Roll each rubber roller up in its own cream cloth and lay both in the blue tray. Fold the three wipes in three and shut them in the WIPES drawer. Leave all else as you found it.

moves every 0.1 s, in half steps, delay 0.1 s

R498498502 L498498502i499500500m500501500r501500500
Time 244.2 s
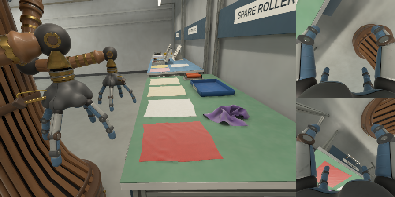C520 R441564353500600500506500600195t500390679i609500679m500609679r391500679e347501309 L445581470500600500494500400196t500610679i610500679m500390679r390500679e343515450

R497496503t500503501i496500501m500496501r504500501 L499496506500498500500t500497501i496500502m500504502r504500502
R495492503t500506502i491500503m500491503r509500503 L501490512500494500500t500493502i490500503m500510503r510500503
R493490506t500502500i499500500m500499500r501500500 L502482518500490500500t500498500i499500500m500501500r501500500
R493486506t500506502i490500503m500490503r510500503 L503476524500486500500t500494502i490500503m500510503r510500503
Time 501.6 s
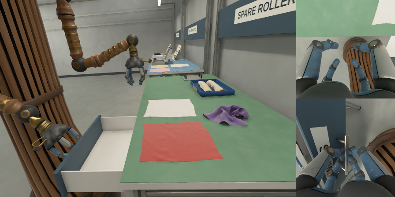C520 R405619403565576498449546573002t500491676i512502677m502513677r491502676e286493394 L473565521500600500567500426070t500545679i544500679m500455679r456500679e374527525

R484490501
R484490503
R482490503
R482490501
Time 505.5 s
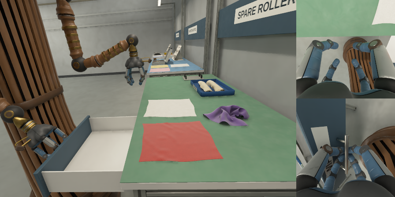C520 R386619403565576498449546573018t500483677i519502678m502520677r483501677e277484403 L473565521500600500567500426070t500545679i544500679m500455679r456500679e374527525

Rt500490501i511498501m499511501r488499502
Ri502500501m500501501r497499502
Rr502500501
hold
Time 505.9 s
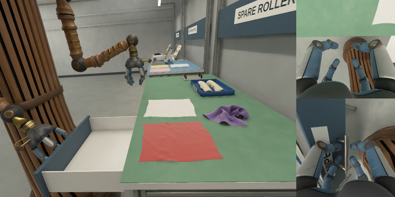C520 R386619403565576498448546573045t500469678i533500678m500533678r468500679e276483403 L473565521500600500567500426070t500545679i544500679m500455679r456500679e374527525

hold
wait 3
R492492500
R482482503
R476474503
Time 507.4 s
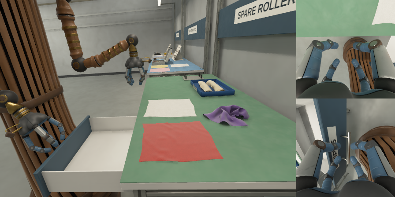C520 R380604402554584497444539573052t500464679i536500678m500536678r464500679e270472389 L473565521500600500567500426070t500545679i544500679m500455679r456500679e374527525

R500494498500500502500
hold
hold
R500500502
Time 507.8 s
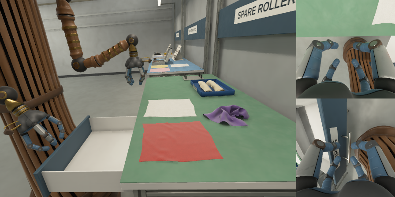C520 R380602402552585497443538573055t500463679i537500678m500538678r463500679e270470385 L473564521500600500567500426070t500545679i544500679m500455679r456500679e374527525

R500498502
R500492500e500492504 Le496490500
R500486500e500486504 Le494484498
R500482500e500482502 L500502502e494480498
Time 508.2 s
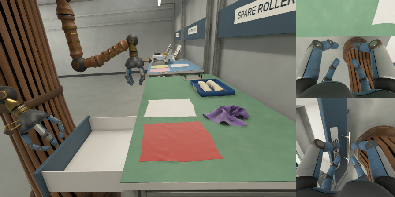C520 R380601402553585497443538573055t500463679i537500678m500538678r463500679e270470386 L473564521500600500567500426070t500545679i544500679m500455679r456500679e374527525

R500478502e500478500 Le492478498
R500472500e500472500 Le490472499
R500468500e500468500 L500500500e490468499
R500464500e500464500 Le490464499
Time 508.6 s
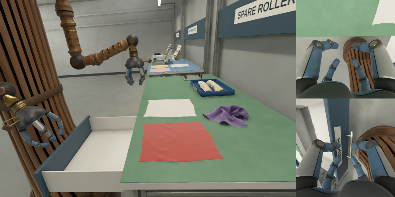C520 R380596402553585497443538573055t500463679i537500678m500538678r463500679e270465386 L473565521500600500567500426070t500545679i544500679m500455679r456500679e372521525

R498462502e500462500 Le488460499
R498460502e500460500 Le488458497
R500458500e500458500 Le490458497
R500456500e500458500 Le490458499
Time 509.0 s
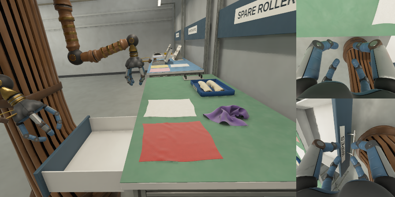C520 R380588402553585497443538573055t500463679i537500678m500538678r463500679e270456386 L473565521500600500567500426070t500545679i544500679m500455679r456500679e371513524

R500456500e500458500 Le492458498
R500458500e500458500 Le492458498
R500458500e500460500 Le494458500
R500460502e500460502 Le494460500
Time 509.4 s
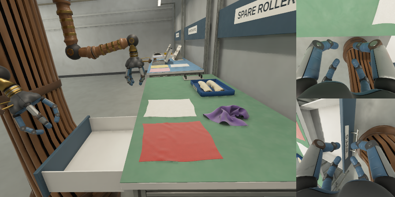C520 R380579402553585497443538573055t500463679i537500678m500538678r463500679e270447386 L473565521500600500567500426070t500545679i544500679m500455679r455500679e369504524

R500462502e500462502 Le496460498
R500466500e500466500 Le496464498
R498470500e500470500 Le496468500
R498474500e500474500 L498498500e498474500
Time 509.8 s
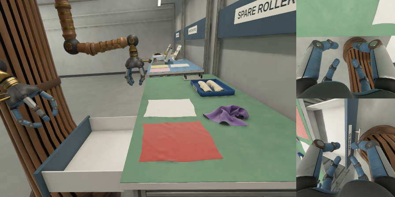C520 R380570402553585497443538573055t500463679i537500678m500538678r463500679e270439386 L473565521500600500567500426070t500545679i544500679m500455679r455500679e369495524

R500478500e500478500 Le498478500
R500482500e500484500
R500488502e500488500 L500498500
R500492502e500494500
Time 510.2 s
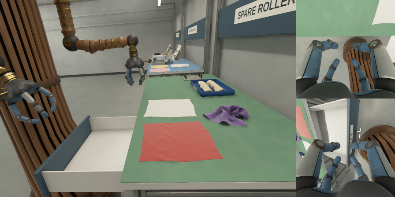C520 R380566402553585497443538573055t500463679i537500678m500538678r463500679e270434386 L473565521500600500567500426070t500545679i544500679m500455679r455500679e369490524

Re500498500
hold
hold
R502500500t500499500i501500500r499500500
R512498501500500502500 L502498498500504500500
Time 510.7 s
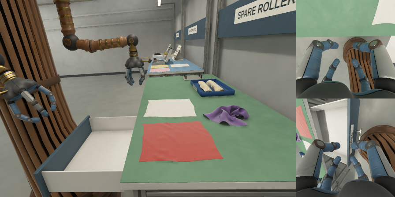C520 R380564402553585497443538573055t500463679i537500678m500538678r463500679e270433386 L473565521500600500567500426070t500545679i544500679m500455679r455500679e369490524

R526496503500500506500t500498500i503500500m500502500r498500500 L504498496500510500500
R540496502500502508500 L508500494500514500500
R550498499501502510500t500497500i503500500m500503500r497500500 L510500492500516500500t500501500i501500500m500499500r499500500
R560496503501500512500r497500500 L511500489500518502500
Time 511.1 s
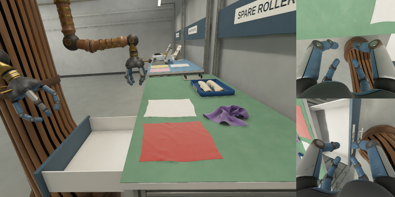C520 R385564402550587497442536573058t500461679i539500678m500539678r462500679e274437381 L474565520500600500562500422070t500545679i544500679m500455679r455500679e370490524

R566496505501500514500t500497500i503500500m500503500r496500500 L513500487500522502500
R576496506501502516500t500497500i503500500m500503500 L515502485502526500500
R582496508501500518500t500497500i503500500m500503500r497500500e579574476 L517502485502528500500i501500500r499500500
R585496510501500520500t500496500i504500500m500504500r496500500e586578490 L519502485500528500500
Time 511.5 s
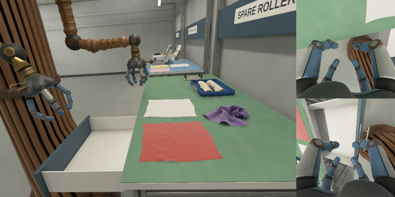C520 R397564402542591497440530574063t500459679i541500678m500541678r458500679e286449372 L476565518500600501550501414071t500545679i545500679m500455679r455500679e373490525

R587496510501502520500 L519502483500528502500
R587496512501502518500t500496500i504500500m500504500r496500500 L521502483500528502500
R587496512501500518500i503500500r497500500 L521502485500528500500t500501500m500499500
R585498512501500516500t500497500i503500500m500503500r497500500 L521502485500528500500
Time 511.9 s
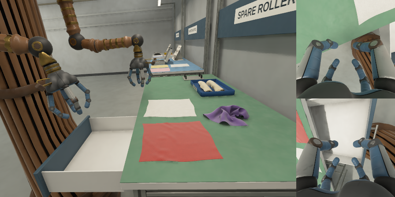C520 R416564404529596498437521575071t500454679i545500678m500545678r454500679e305466372 L481565514499600502530502405072t500546679i546500679m500455679r454500679e379489525

R583498514499502512500 L521502485500528500500
R583500516498502508500 L523504485500528500500
R585500518498500508500 L523506485500530500500t500501500i501500500m500499500r499500500
R585502520498502508500 L523504483500530500500
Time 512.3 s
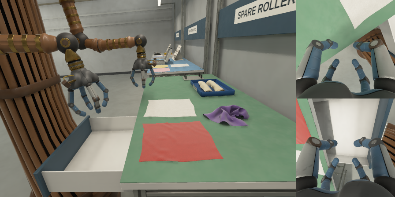C520 R437564407518598498435513575078t500451679i548500679m500548678r451500679e326479378 L487567510499600503506503400073t500546679i546500679m500454679r454500679e385489526

R585504522498502506500 L525504483500528500500
R583504522496500506500 L527506485500528502500
R583506524496500506500 L527506485500528500500t500501500i501500500m500499500r499500500
R583508524498502506500 L527506485500528500500
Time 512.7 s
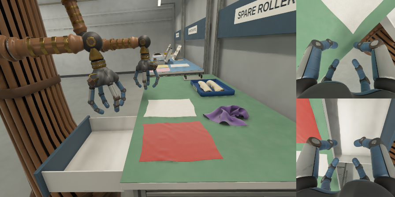C520 R456565412512599497435510575078t500451679i549500679m500549678r451500679e346487389 L493568506498600504484503401075t500547679i547500679m500453679r453500679e392487526

R583508522498502506500 L525508483500528500500
R581508520498502506500 L527508483500528500500
R579510520498502506500 L527508485500528500500i501500500m500499500r499500500
R579512518498500506500 L527508485500530500500
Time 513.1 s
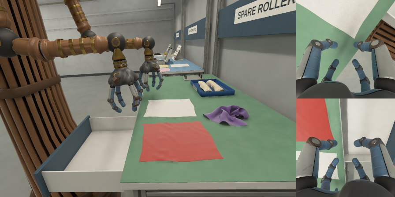C520 R474568417506600496435507576078t500451679i549500679m500549678r451500679e367489403 L499570502499600504463504407076t500548679i548500679m500452679r452500679e400486525

R579514516498500506500 L529510483500530500500
R575514514496502504500 L529512483500528500500
R571516510496502504500 L529516485500526500500
R562524505 L529520485500526500500
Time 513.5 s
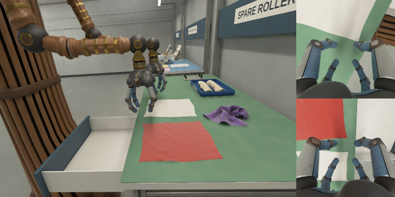C520 R492571420500600495436504576078t500451679i549500679m500549678r451500679e388487414 L506573499499600505443504418077t500548679i548500679m500451679r451500679e408483525

R554532505 L527526487500524500500
R544534502 L523526489498520498500
R538530502 L519524489498516498500
R528526501 L516518491500514498500
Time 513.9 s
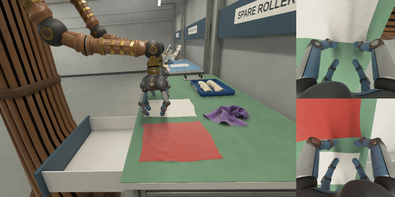C520 R505578421498600494436503577078t500451679i549500679m500549678r451500679e404482420 L513579496499600505429503430077t500548679i549500679m500451679r451500679e417479524

R522520501 L512514493500512498500
R510510499 L506506498
hold
hold
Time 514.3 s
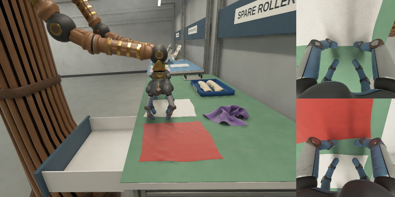C520 R510583422499600494436504577078t500451679i549500679m500549678r451500679e411478422 L516583495500600505423504436077t500548679i549500679m500451679r451500679e422477523

hold
hold
hold
L500500500
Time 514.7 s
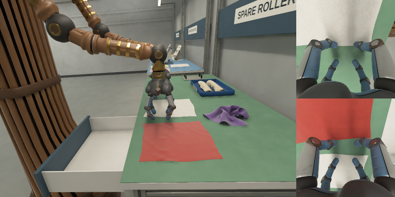C520 R510583422500600494436504577078t500451679i549500679m500549678r451500679e411479422 L516583495501600505423504436077t500548679i549500679m500451679r451500679e422477523

hold
hold
hold
R498500502 L498500500
R498504502502500500500 L498502498
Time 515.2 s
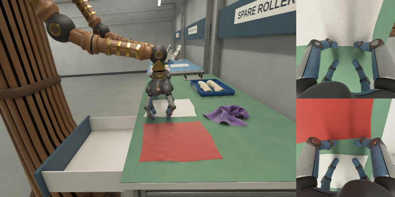C520 R510583422500600494436504577078t500451679i549500679m500549678r451500679e411479422 L516583495501600505424504436077t500548679i549500679m500451679r451500679e422477523

R496504502 L498504496
R496504502 L498504498
R498506502 L498504498
R498506502 L496504498
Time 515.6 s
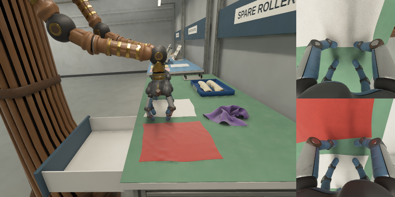C520 R510584422499600495436504577078t500451679i549500679m500549678r451500679e411479422 L516584494501600505424504436077t500548679i549500679m500451679r451500679e422477522

R496504500 L496502500
R498502500 L498502500
R498502500
R498500498500498500500 L498500500
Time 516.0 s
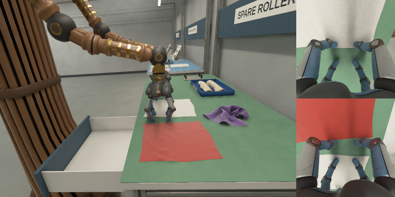C520 R510586423500600495436504577078t500451679i549500679m500549678r451500679e412478422 L516585494501600505423504436077t500548679i548500679m500451679r451500679e423477522

hold
R498500500500500500500 Lt500501500
Li501500500
R496502500
Rm500500501 L496502500
Rr499500501
Rm500501501
R498504498 L498502502
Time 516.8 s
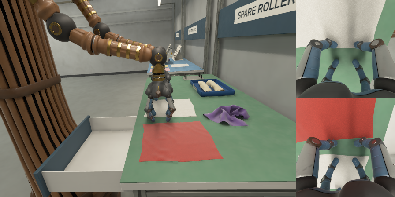C520 R510586423500600496435503576077t500451679i549500679m500548679r451500679e412478422 L516585494501600505424504436077t500548679i548500678m500451679r451500679e423477522

hold
R496502498 Lt500501500i501500501
Rm499501501
L496504500i502500501
hold
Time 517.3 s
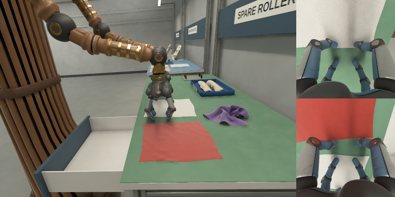C520 R510586423500600496435503576078t500451679i549500679m500548679r452500679e412478421 L516586494501600505423504436078t500549679i548500679m500451679r451500679e423477522

hold
R498502500t500505500i496500500m500495500r505500500 L496502500t500496501i496500501m500505500r505500500
R498502502 L496502498i496500500
R498502504i496500500m500494500r505500500 L498502496t500495500i495500500m500505500r505500500
R496502504t500504500i496500500m499494500r506500500 L498504494t500494500i494501500m500505500r505500500
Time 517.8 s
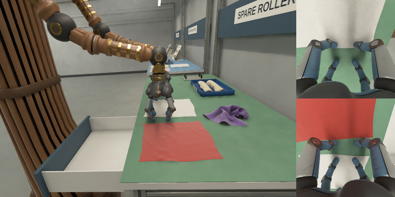C520 R510585423500600496435503576073t500455679i546500679m501547679r454500679e412478422 L516585494501600504423504436073t500547679i547499679m500454679r454500679e423477522

R498502504t500504500i496500500m499494500r505500500 L498502494t500494500m500505500r505500500
R498502504t500504500i496500500m498494500r505501500 L496502494t500494500i495501500m500505500r505500500
R498502504t500504500i496500500m498494499r506501499 L498502496t500494500i494501500m500505500r505500500
R498502504t500504500i496500500m498494499r506501499 L498502496t500494500i494501500m500505500r505500500
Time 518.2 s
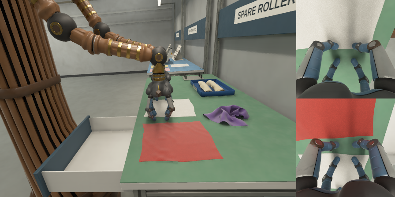C520 R510586424499600496435503576063t500459679i542500679m502542679r459499679e413478422 L516585493500600505423503436062t500541679i542499679m500460679r460500679e423476522

R498502504t500504500i496500500m498494500r505501500 L498502496t500494500i494501500m500505500r505500500
Rt500504500i496500500r505501500 Lt500493499i494501500m500506500r505500500
Rt500504500i496500500m499496500r504501500 Lt500493499i494501500m500506500r505500500
Rt500504500i496500500m499494500r505501500 Lt500493499i494501499m500506500r505500500
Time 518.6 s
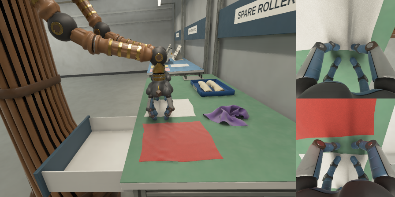C520 R510586425500600495435503576052t500464679i537500679m501536679r464499679e413478422 L516585492500600505423503436051t500536680i537499679m500466679r466500679e424476521

Rt500504500i496500500r505500500 Lt500495500i493501500m500506500r505500500
Rt500504500i496500500m499494500r505500500 Lt500495500i493500499m500506500r505500500
Rt500504500i496500500m499499499r506500499 L494502500t500495500i498500499m500506500r506500500
R498502500500500498500t500504500i496500500r506500500 Lt500494500m500506500r506500500
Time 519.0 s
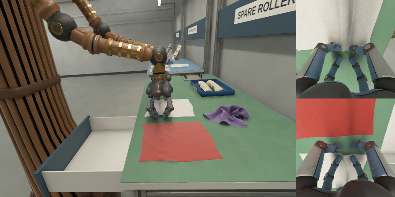C520 R510585425499600496435503576045t500469679i533500679m501534680r469500679e413478422 L516585492501600505424504436037t500529679i533500680m500473679r471500679e423476521

Rt500504500i495500500r505500500 L496502500t500494500m500506500r506500500
Rt500504500i495500500r505500500 L498502500t500499499m500506499r506500499
R498502502t500504500i495500500r506500500 L498504500m500506499r506500499
Rt500504500i495500500r506500500 L498502500m500506500r506500500
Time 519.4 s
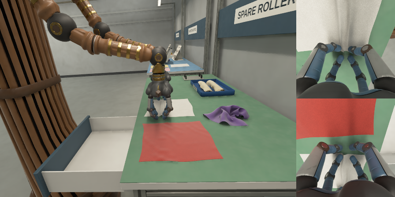C520 R510586425500600496435503576041t500474679i528500679m500534679r474500679e412478422 L515585491500600505424503436026t500525680i532500679m500479679r478500679e424476521

R498502502t500504500i495500500r506500499 L498500498m500505500
R496502502t500504500i495500500r506501499 L496502498m500505500r505500500
Rt500504500i495500500r506501499 Lm500506499r506500499
Rt500504500i495500500r505501500 Lt500501501m500506500r506500500
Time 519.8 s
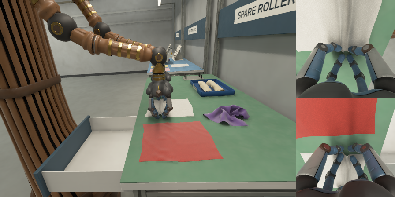C520 R510586426500600496435503576035t500479679i522500679m501533678r480499679e412478422 L516586491501600505424504436020t500525678i532500678m500485679r484500679e424476521

Rt500504501i495500500r506500500 Lm500506500r505500500
Rt500505500i495500500r506500499 Lm500506500r505500500
Rt500505500i494500500r507500499 Lm499508501r507500500
Rt500506499i494500499r508500498 Lt500501500m499508499r508499500
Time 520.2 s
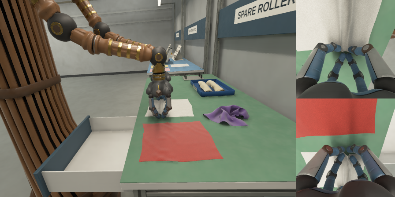C520 R511586426501600496435503576030t500484679i517500679m500533679r483500680e412478422 L515586491501600505424504436016t500525679i532500678m501490680r488501680e423476521

Rt500505500i494500499r507500499 Lr510498499
Rt500505500i494500499r507500499 L496504498t500497498i497500499m499506496r509497495
Rt500506500i494499500r507500499 Lt500494498i494500498m496508496r510497493
Rt500507499i493499500r509500500
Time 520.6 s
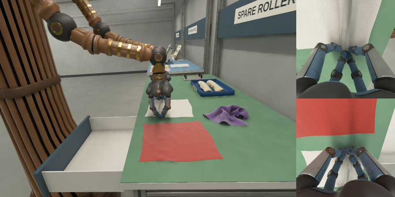C520 R510585426501600496435504576025t500489680i512501680m500533679r488500680e412478422 L516585491501600505424504436007t500526679i532500678m505499679r491502683e424476521

Rt500509499i491499500r510500499
Ri490499499 Li498500499r512499494
Rt500509494i489498494m500494498r512499495 Lt500497499m495498501r512499495
Rt500511493i487498493m500493498r514499494
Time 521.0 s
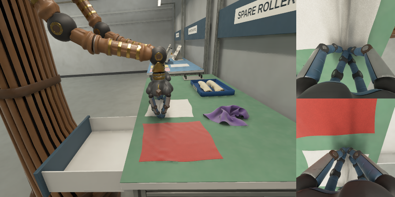C520 R511585426501600496435504576024t500490683i510502683m500533679r490501683e412478422 L515585491500600505423504436000t500522678i526500677m505506676r490501681e424476521

Rm500493498 Li499500500
Ri488498495 Lr513499495
hold
Li499500500m495498501
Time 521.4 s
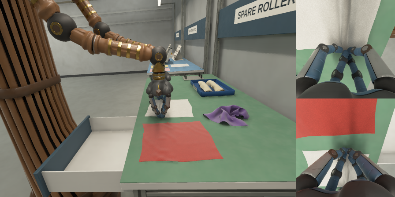C520 R511585426501600496435504576017t500490682i509503683m500527677r492502683e412478422 L515585491500600506423504436000t500521678i526500676m505506676r491501682e424476521

Rt500511495
hold
Lt500497499
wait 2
Li499500500
Lm495498501
Lr513499494
Rt500513493i485497492m500497499r516498492 Lt500495498i496500499m495501500r516499493
R492504502t500514493i483497491m500495498r518498491 L498504496t500494497i495500497m494503498r517499491
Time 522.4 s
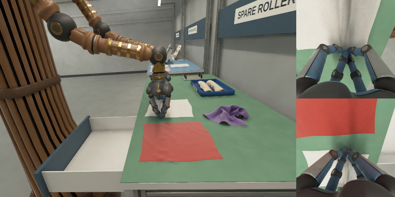C520 R511585426501600496435504576016t500490682i508503683m500526676r492502683e412478422 L515585491500600505423504436000t500521678i525500677m506506676r492501683e424476521

R492504504 L498502494t500494497i495500497m494504498r518499491
R494502504t500514493 L498500494
R494502506r518498491 L498500494i495501498
R494502508t500514493i483496492 L498500494
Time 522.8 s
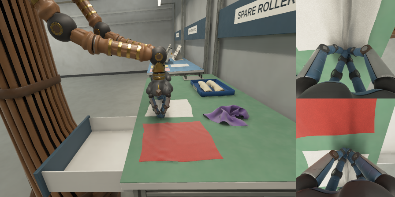C520 R511585426500600496436504576011t500491682i508504683m500522675r492503683e412478422 L515585490500600505423504436000t500520677i524499676m507506676r493500682e424476520

L498502494t500495498
R496500506 L496500494
R498502506t500514493 L496500494
L498502498
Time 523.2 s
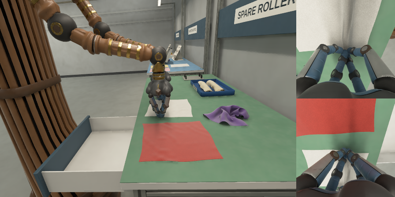C520 R510585427500600496435504576010t500492682i508505683m500521675r492504683e412478423 L515585489501600505424504436000t500520678i524499676m507506676r494498682e424476520

hold
Lt500499501i505501503m493493504r505501498
Ri483495491 Lt500497501
Lt500496501
Lt500494500
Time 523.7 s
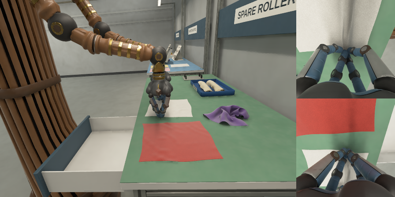C520 R510585427500600496435504576010t500492682i508505683m500521675r493504683e412478423 L515585488501600505423504436000t500520679i526500678m507505676r493498682e424476520

R496500502t500516492i479495489m500496498r521496489 L498502502t500493499i501500500
Rt500520489i473495485m500491496r527496485 Lt500492499
R496498502 L498500502t500492499r504503498
Rt500520489i473495485m500492496r528496484 L498498502t500492498
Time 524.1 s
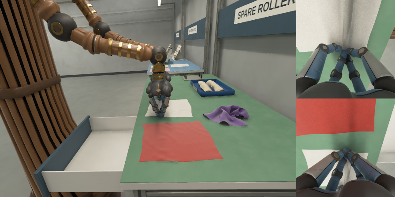C520 R510585427500600496435503576008t500493682i507505683m500520674r492504683e412478423 L515585488500600505424504436000t500516681i529500679m507502678r493497683e424476520

R498496502 Lt500491498m493495502
L498496502t500490498r505503498
R498496500r528495484 Lt500489498
Lt500489497i498500499m493500500r506503497
